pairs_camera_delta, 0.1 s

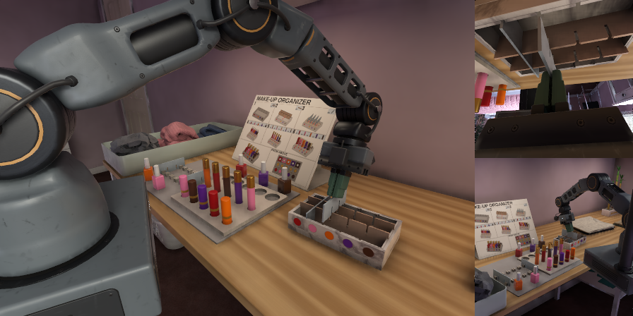R 218 75 536, -25 97 2, 71 20 -68, 2. Base. Camera 358, -5 -94 -33

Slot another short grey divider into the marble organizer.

position x=+0 y=+6 z=+2 rotation rx=+0.0 ry=+0.1 rz=+0.0 grip=-2 | base forward=+0 left=+0 turn_left=+0.0
